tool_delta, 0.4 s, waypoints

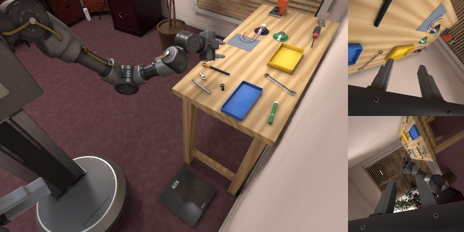R -273 380 127, 67 23 70, -34 94 2, 36. L 184 528 765, 74 50 45, 2 -68 73, 45. Camera 683, -4 79 61, 100 5 0

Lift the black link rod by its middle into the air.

R518519515522495594500 L555502549569527508500
